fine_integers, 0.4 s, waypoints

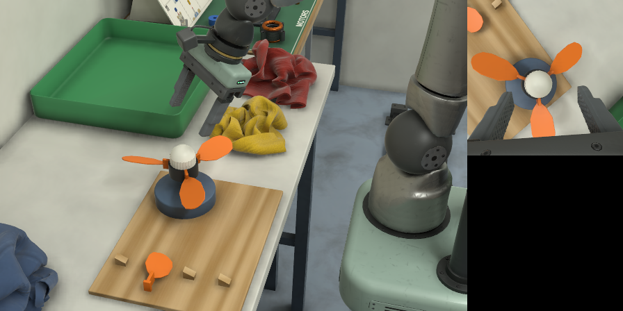R 410 153 191, 41 16 -90, 80 -53 27, 70. Camera 74 1066 816, 22 -77 -59, -96 -27 -1
41011,15265,19061,26070,14901,6832,7044

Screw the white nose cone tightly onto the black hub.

done
